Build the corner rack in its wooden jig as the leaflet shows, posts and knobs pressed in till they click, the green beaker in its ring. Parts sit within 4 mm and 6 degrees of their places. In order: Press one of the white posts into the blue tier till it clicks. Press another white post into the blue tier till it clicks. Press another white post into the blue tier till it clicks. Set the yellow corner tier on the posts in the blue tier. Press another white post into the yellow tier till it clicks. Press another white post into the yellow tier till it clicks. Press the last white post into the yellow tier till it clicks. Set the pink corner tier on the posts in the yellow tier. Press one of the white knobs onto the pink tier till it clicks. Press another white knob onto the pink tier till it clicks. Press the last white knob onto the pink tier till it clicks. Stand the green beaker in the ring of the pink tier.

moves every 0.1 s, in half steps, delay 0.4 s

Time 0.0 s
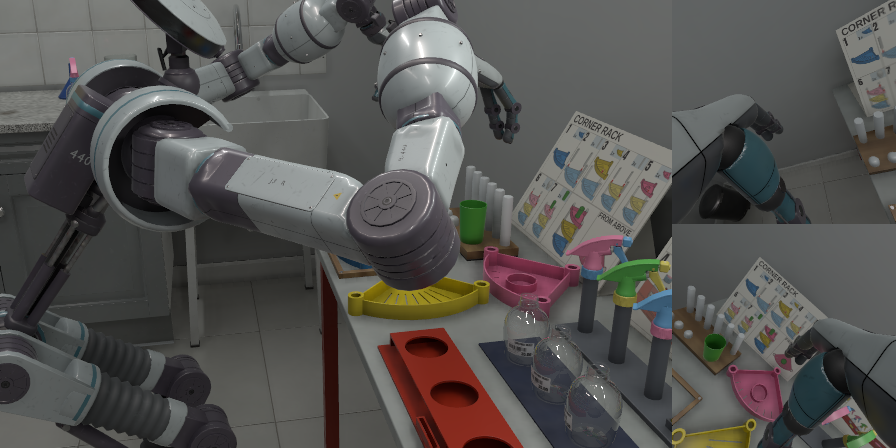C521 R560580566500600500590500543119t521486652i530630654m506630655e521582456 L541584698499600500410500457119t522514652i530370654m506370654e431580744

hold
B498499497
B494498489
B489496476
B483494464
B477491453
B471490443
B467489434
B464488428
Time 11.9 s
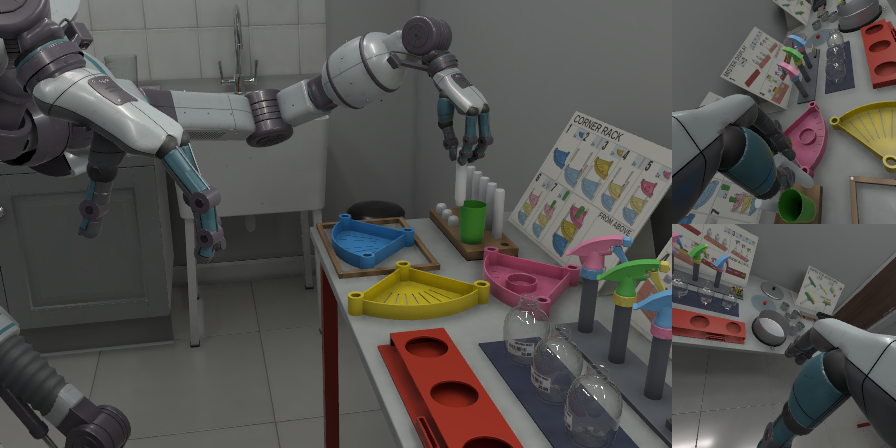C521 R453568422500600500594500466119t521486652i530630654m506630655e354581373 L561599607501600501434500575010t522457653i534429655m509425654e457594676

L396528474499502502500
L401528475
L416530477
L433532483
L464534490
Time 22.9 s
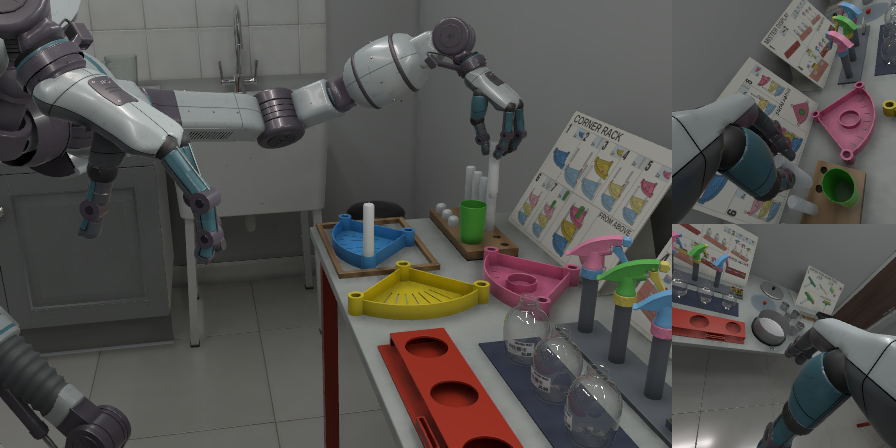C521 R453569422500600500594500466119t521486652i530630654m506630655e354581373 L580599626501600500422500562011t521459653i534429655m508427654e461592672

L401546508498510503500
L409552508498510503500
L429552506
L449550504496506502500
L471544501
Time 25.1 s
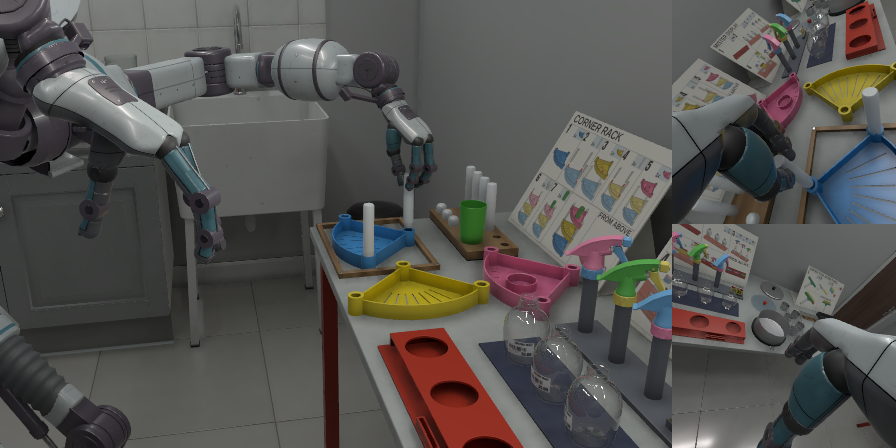C521 R453568422500600500594500466119t521486652i530630654m506630655e354581373 L539619629500600500431500572011t521459653i534429655m508427654e423570701

L500512500
L500512500
L500512500
L500512500
L499514502i497514495m500510496
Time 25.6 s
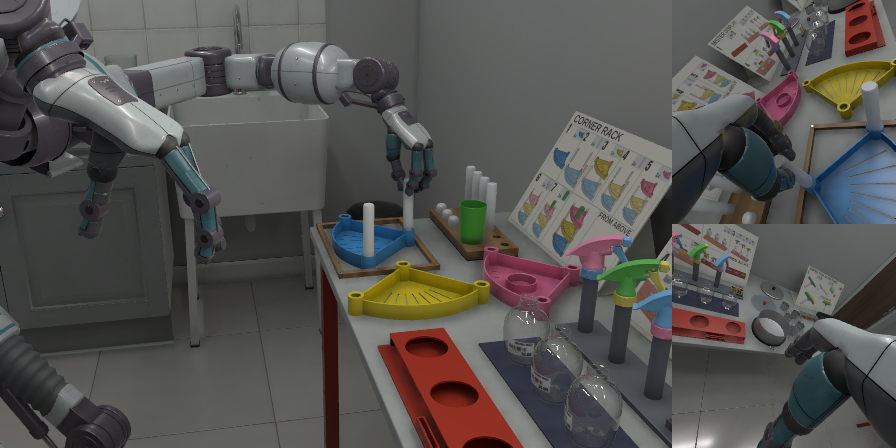C521 R453568422500600500594500466119t521486652i530630654m506630655e354581373 L539622629500600500431500572011t521459653i534429655m508427654e423570701

L499518502
L500522500
L502502501500500500500
hold
hold
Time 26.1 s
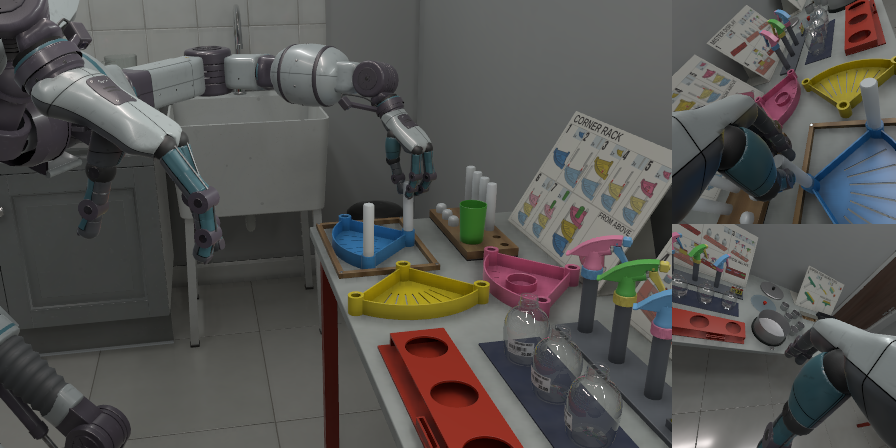C521 R452568422500600500594500466119t521486652i530630654m506630655e354581373 L539623629500600500431501572011t521459653i533429655m508427654e423570701

Li498514495m499511495
hold
hold
Lt503477492
L500502500502500501500t501489497i499506498m500505498
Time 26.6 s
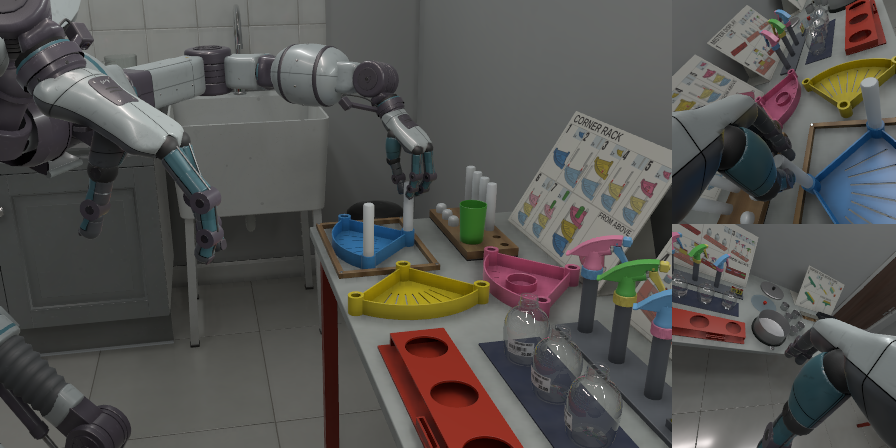C521 R453568422500600500594500466119t521486652i530630654m506630655e354581373 L539624629501600500431501572011t521459653i533428655m509427654e423570701

Lt500501500i500499500m501500500
Lm500499500
hold
Lt500501500i500499500m500499500
Li500498500m500498500
Lt500505500i499494500m500494500
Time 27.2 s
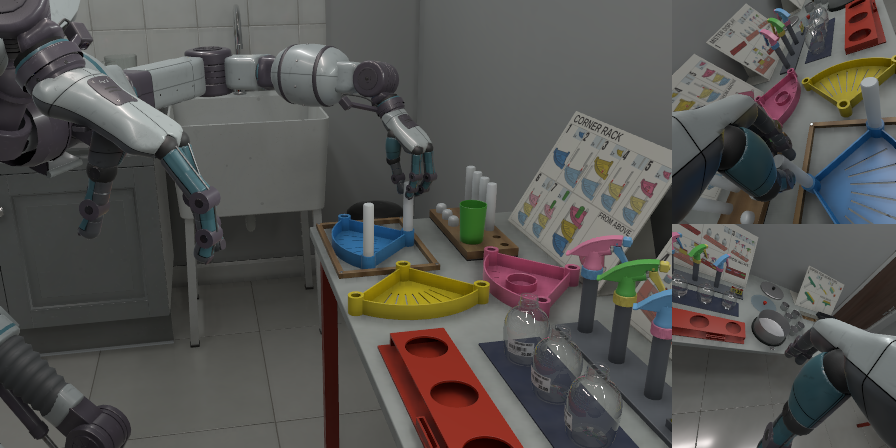C521 R453568422500600500594500466119t521486652i530630654m506630655e354581373 L539624629500600500431500572014t521461653i534427655m508426654e423570701

Lt500507500i500489499m500491500
Li500492499m501493500
Lt501502500i500496499m501497500
Lt501499500
Li500501500m500501500
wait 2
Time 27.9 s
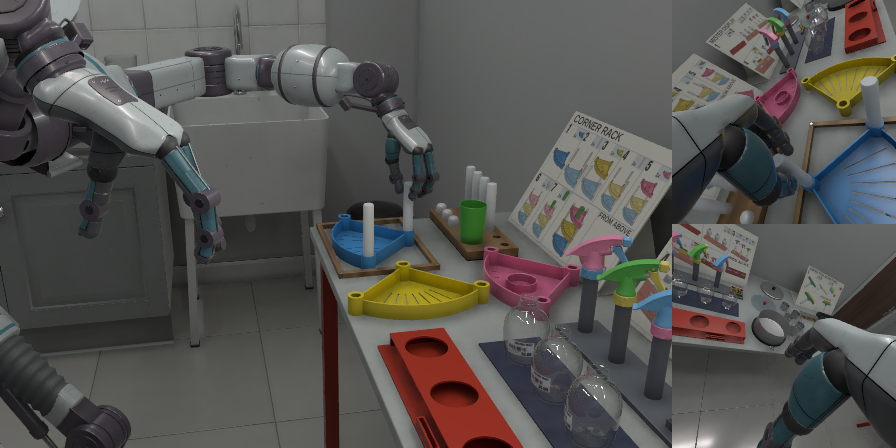C521 R453568422500600500594500466119t521486652i530630654m506630655e354581373 L539624629500600500431500572030t521468653i534417654m509417654e423570701

L500474500t500501500i500499500m500499500
L500448500500498500500
L509432501500492500500
L521438504500484500500
L538464507500474500500
L550488510500466500500
L556502508500462500500
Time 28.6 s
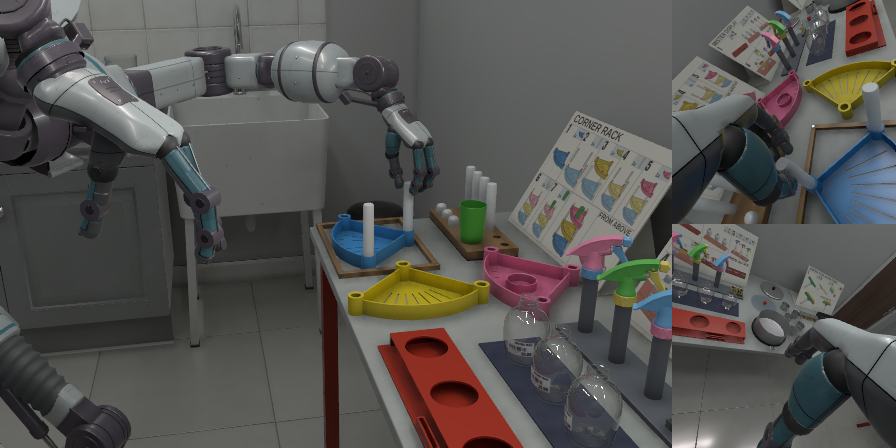C521 R453568422500600500594500466119t521486652i530630654m506630655e354581373 L539619629500600500430500572030t521467653i534417654m509417654e423570701

L559502508500460500500
L555502506500460500500
L552504506501460498500
L551504508501460498500
L554506507503460499500
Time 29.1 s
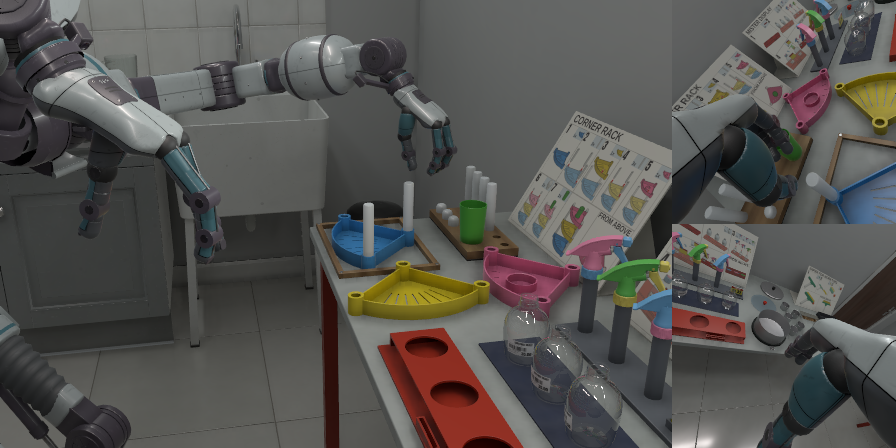C521 R453568422500600500594500466119t521486652i530630654m506630655e354581373 L550611631500600500413500550030t521467653i534417654m509417654e432583696

L554506507503460499500
L555506506503460499500
L554506507503460499500
L554506507501460498500e547516458
L554506507502460497500
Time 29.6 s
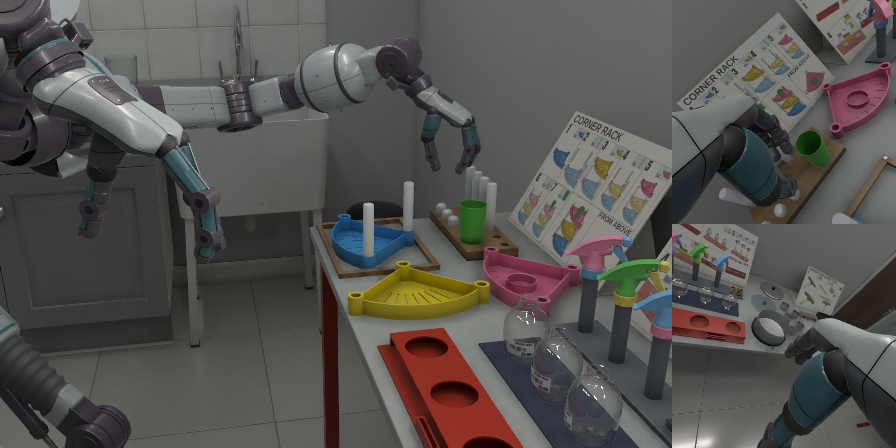C521 R453568422500600500594500466119t521486652i530630654m506630655e354581373 L563611633499600499402499520030t521467653i534417654m509417654e441591689

L554506507504460498500
L546506505503464499500
L537506504503468499500
L527516505503478499500
L518524504
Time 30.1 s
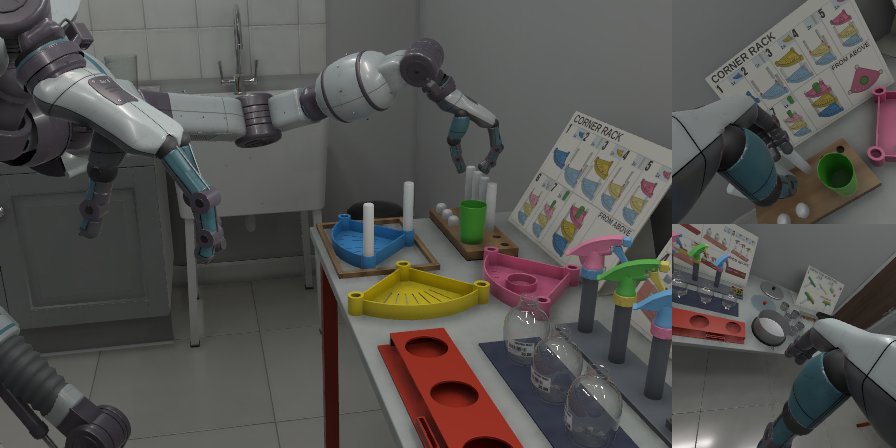C521 R453568422500600500594500466119t521486652i530630654m506630655e354581373 L578613635500600499402500481030t521467653i534417654m509417654e456598676

L511518502
L504508500501498498500
hold
hold
L500514500t500499500m500501500
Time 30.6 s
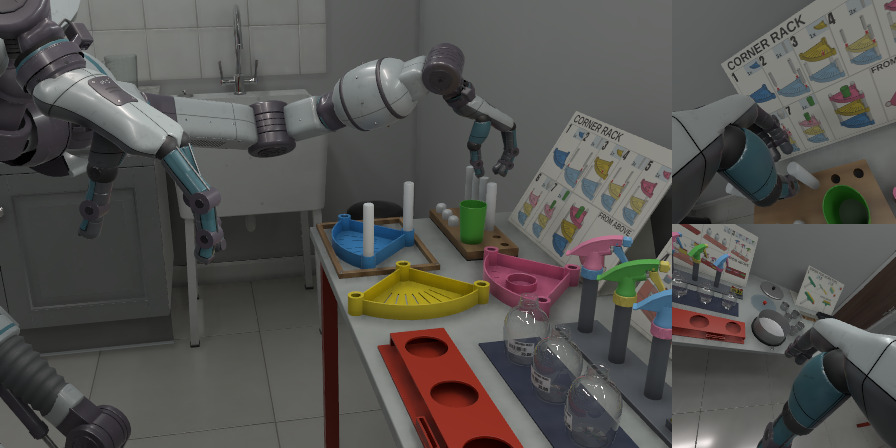C521 R453568422500600500594500466119t521486652i530630654m506630655e354581373 L586616636499600499407499462030t521467653i534417654m509417654e461600669

L502530501t500498500
L502538501502502501500t501492499i499503500m500504499
L500536500t500501500i500499500m500501500
L500532500t500495499i500502500m500503499
L499528502t499503501i500500501m500499501
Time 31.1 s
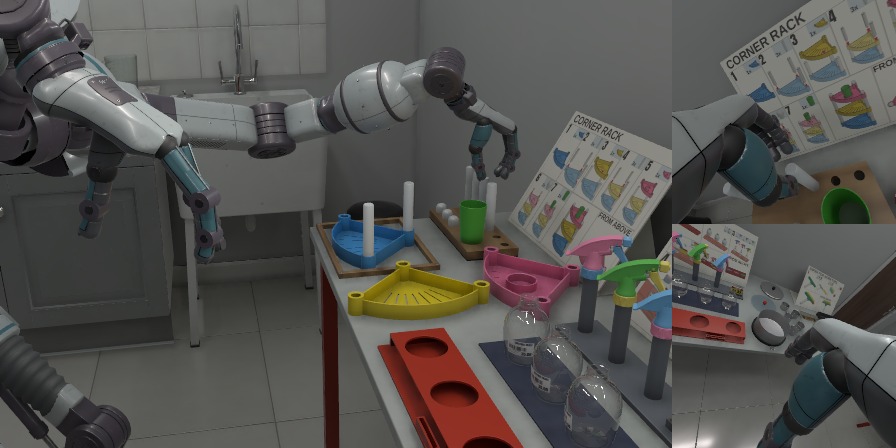C521 R453568422500600500594500466119t521486652i530630654m506630655e354581373 L586618636500600500408500461030t521467653i534417654m509417654e461601669

L499516502t500502501
hold
Lm500499500
Lt500498500i500504500m500502500
Lt500494500i500507500m500506500
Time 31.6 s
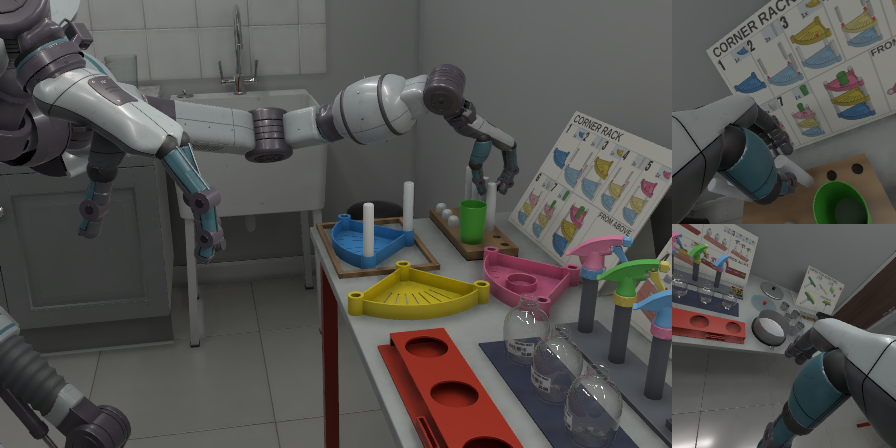C521 R453568422500600500594500466119t521486652i530630654m506630655e354581373 L586626636500600500407500462024t522463652i534418654m509420654e459604670

Li500507500
Lt500495500i500507500m500506500
Lt500495500i500507500m500506500
Lt500500499i500502499m500506500
L500502500t500494498i500504498m500502498
Lt501483495i499508497m499505497
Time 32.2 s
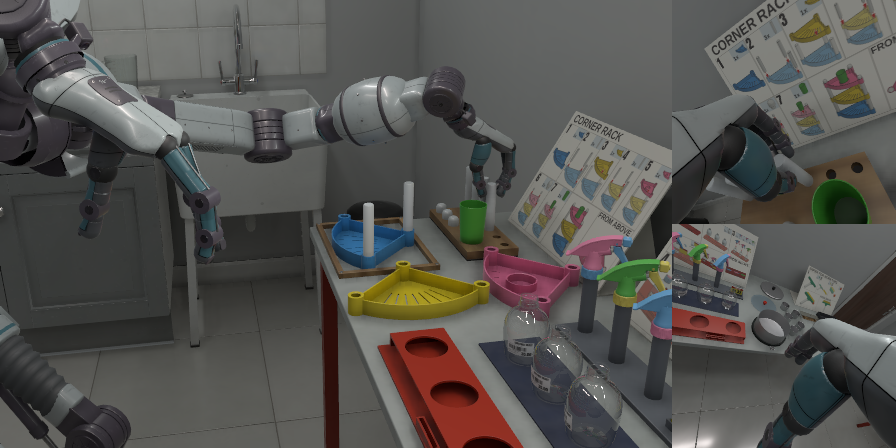C521 R453568422500600500594500466119t521486652i530630654m506630655e354581373 L586627636500600500407500462017t522461653i533424655m509423655e459604670

Lt502479494i498509497m499506496
Li498509497m499508496
Li498510497m500509496
Lt502481494
hold
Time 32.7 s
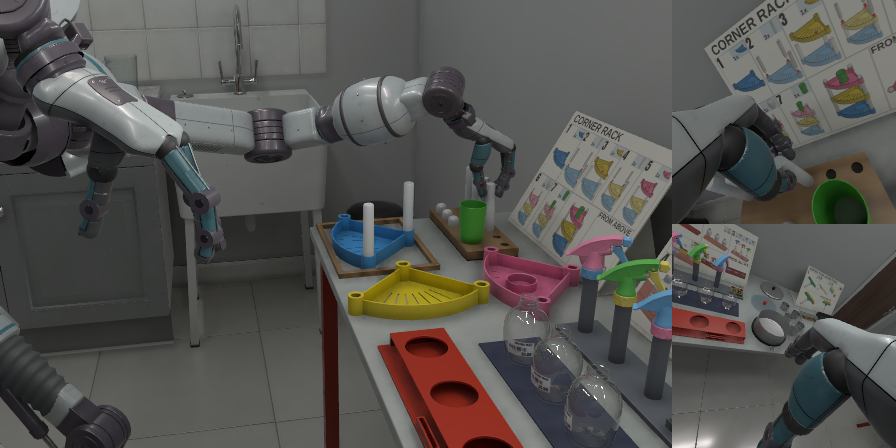C521 R453568422500600500594500466119t521486652i530630654m506630655e354581373 L586627637500600500407500462013t521460653i534428655m509426654e459604670

Lt502480493i498510496m499509496
Li498511496m499510496
L500496500t502479493
L500474500t502479493i497511496
L496450500m500511495e506480501
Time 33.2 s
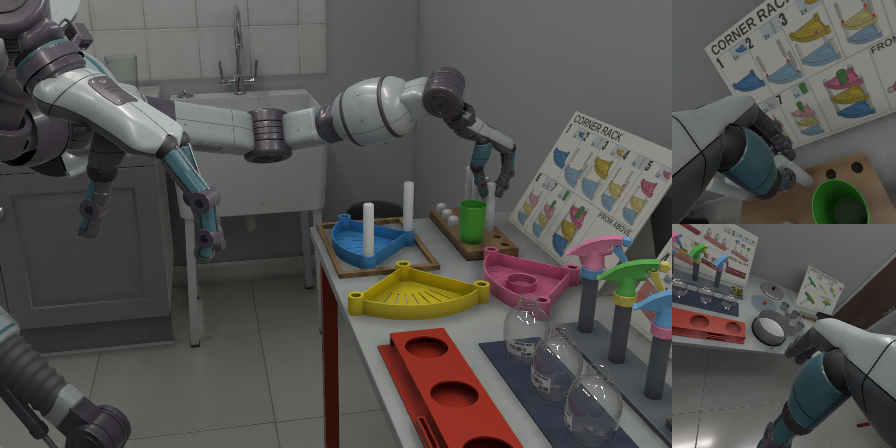C521 R453568422500600500594500466119t521486652i530630654m506630655e354581373 L586627636500600500407500462011t522459653i534428655m509426654e459604670

L475436503500502500500t502478493e493470519
L447438510500506500500t502478492i498512496
L417458517500512500500t503476491m499512494
L397482524499516502500t503475491i497513495
L388496526499518502500
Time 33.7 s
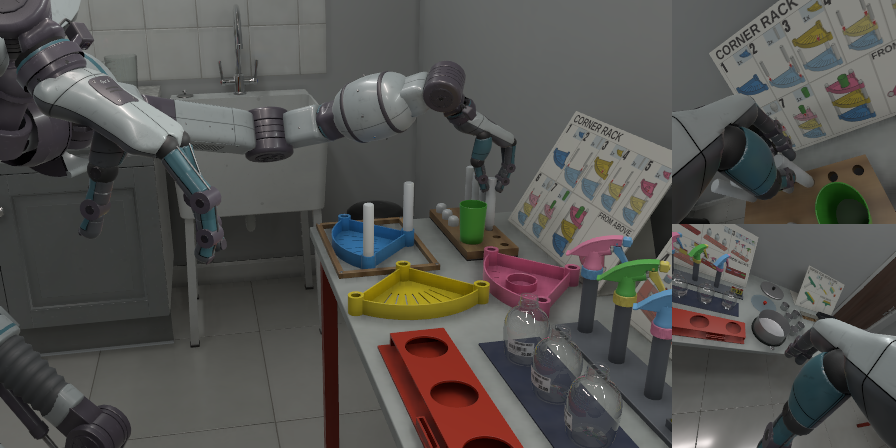C521 R453568422500600500594500466119t521486652i530630654m506630655e354581373 L585620636500600500407500462010t522458653i534429655m509426654e459600671

L389496524497516501500
L394496520497516501500
L402496518498514503500
L406494515498514503500e399352551
L405496517498514503500e395354537
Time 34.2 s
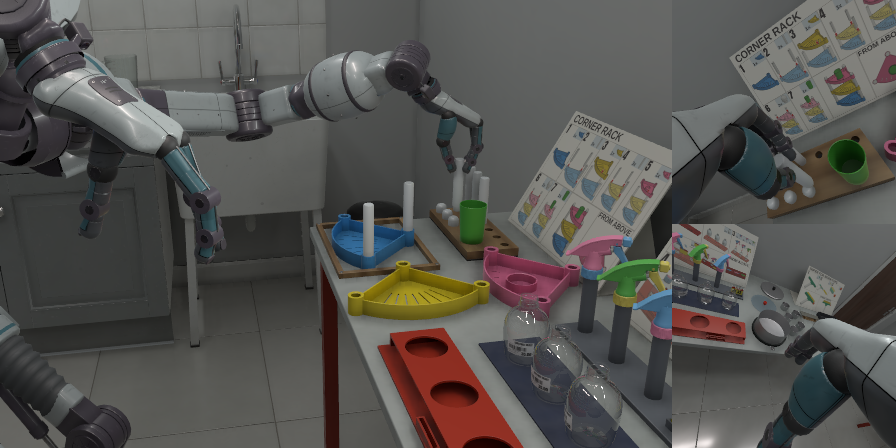C521 R453568422500600500594500466119t521486652i530630654m506630655e354581373 L563613642501600501404501473010t522458653i534429655m509426654e437588692

L400496521496514502500e391364525
L394496524496516502500e386374515
L387496525497516501500
L387494525497516501500
L392496523499516502500
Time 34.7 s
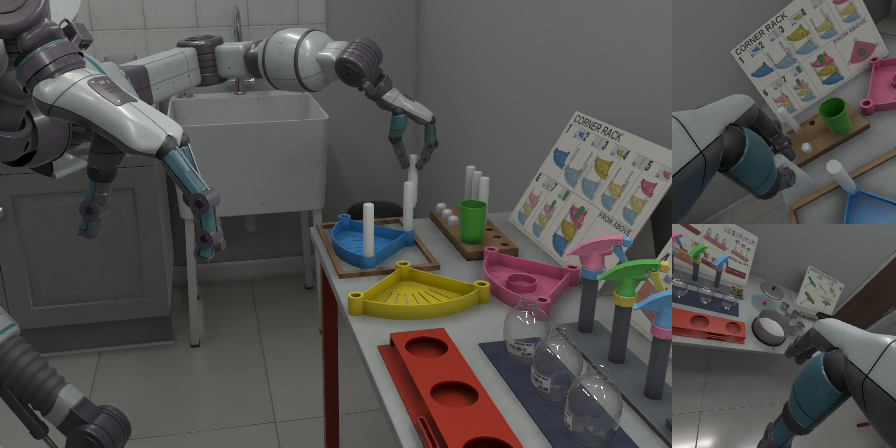C521 R453568422500600500594500466119t521486652i530630654m506630655e354581373 L540612645501600502401501485010t522458653i534429655m509426654e417560703

L407504518498514503500
L429512513498510503500e430466492
L462524509
L488530504499502502500
L500526500
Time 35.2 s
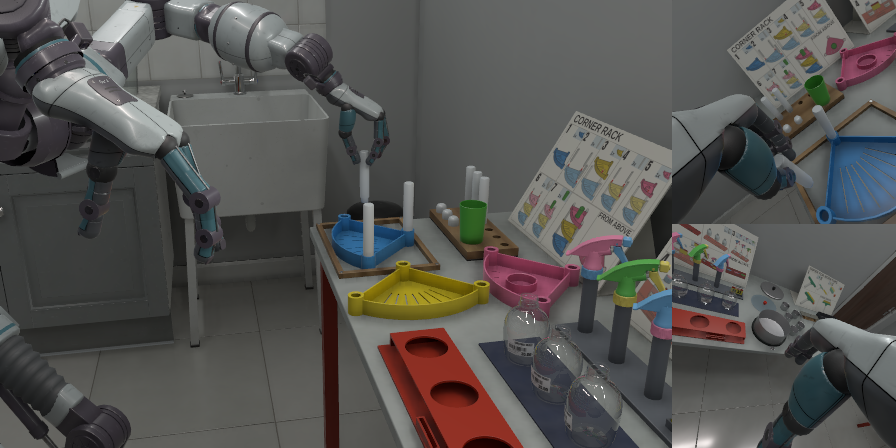C521 R453568422500600500594500466119t521486652i530630654m506630655e354581373 L513611651501600501400501499010t522458653i534429655m509426654e387532704

L500516500
L500510500
L500508500
L500506500
hold
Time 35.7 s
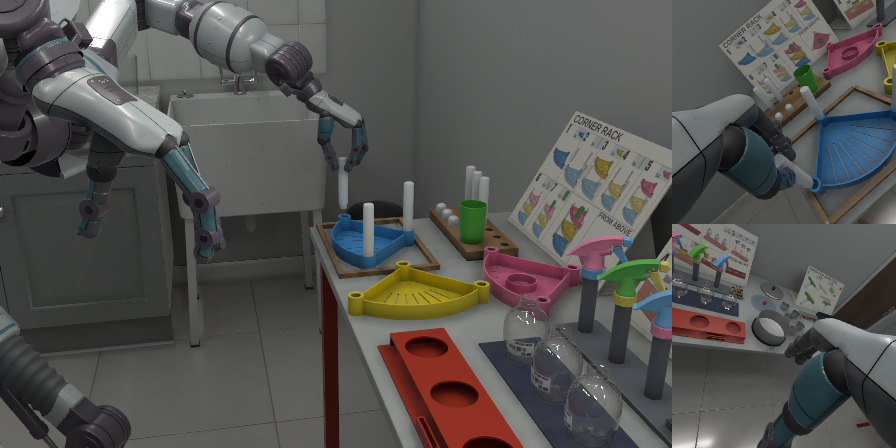C521 R453568422500600500594500466119t521486652i530630654m506630655e354581373 L503616653500600501400500504010t522458653i534429655m509426654e379528703

hold
hold
hold
L502500497
L506502494
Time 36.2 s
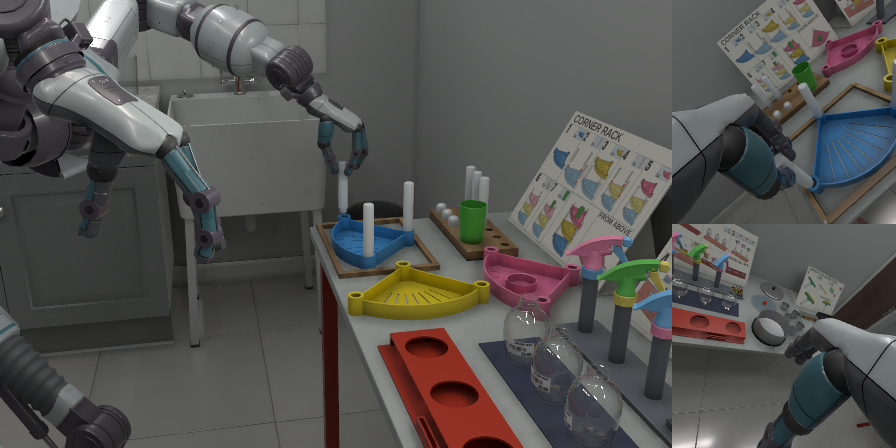C521 R453568422500600500594500466119t521486652i530630654m506630655e354581373 L503618653500600501400500503010t522458653i534429655m509426654e379528704

L503508495
L501512498
L500512500
L500512500
L500512500
L500512500
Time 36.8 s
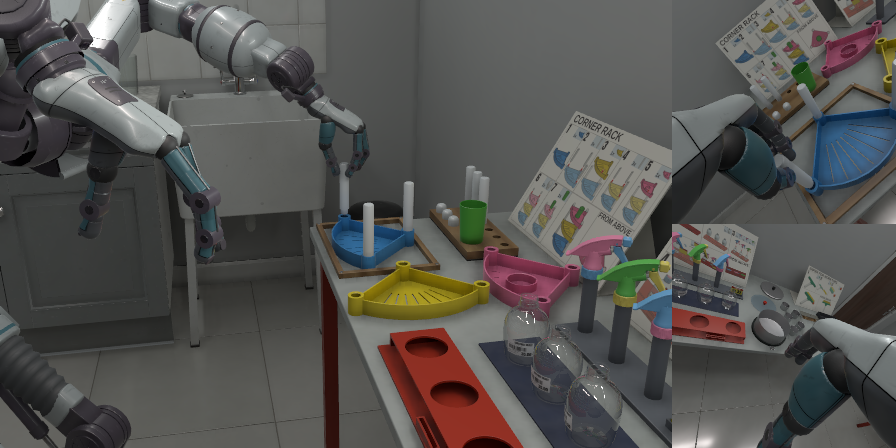C521 R453568422500600500594500466119t521486652i530630654m506630655e354581373 L504619652500600501400500503010t522458653i534429655m509426654e380529704

L500512500
L500512500
L500512500
L500512500
L500516500
